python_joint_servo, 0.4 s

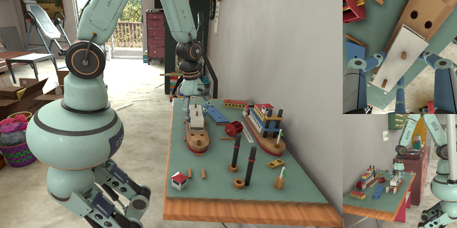R joints -20 16 134 -21 15 -145, 327 117 80, 13 1 -99, -99 -7 -13, 69, tips 0 -38 148, 38 24 148, -37 24 148. Torso joints 232. Base. Camera 316 -703 451, -9 90 -42, 99 11 1
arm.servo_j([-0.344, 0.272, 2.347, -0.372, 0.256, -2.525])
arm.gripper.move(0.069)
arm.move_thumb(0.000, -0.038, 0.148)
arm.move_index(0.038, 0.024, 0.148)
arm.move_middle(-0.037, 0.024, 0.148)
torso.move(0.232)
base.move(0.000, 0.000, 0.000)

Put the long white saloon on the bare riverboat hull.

arm.servo_j([-0.333, 0.294, 2.342, -0.351, 0.240, -2.553])
arm.gripper.move(0.054)
arm.move_thumb(0.000, -0.028, 0.146)
arm.move_index(0.034, 0.018, 0.147)
arm.move_middle(-0.033, 0.017, 0.147)
